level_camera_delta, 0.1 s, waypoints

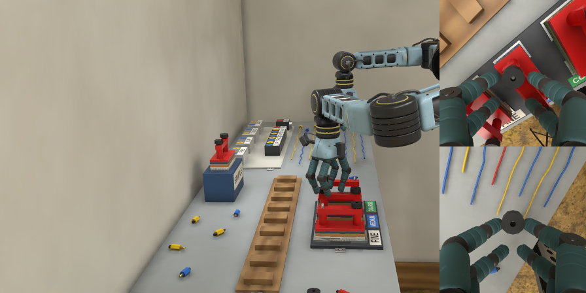R 402 463 2074, 0 100 0, 98 0 21, 22, tips 19 -19 131, 19 20 131, -19 13 129, -19 -13 130. L 247 492 1498, 0 100 0, 77 0 64, 34, tips 19 25 131, 19 -25 131, -19 -25 131, -19 24 131. Base. Camera 596, -2 24 97, 100 6 0

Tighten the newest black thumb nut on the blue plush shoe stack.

R500500501500501501484t500504499i500493498 L506501518501377500501t500500500i500499500m500501500r500500500 B500501500
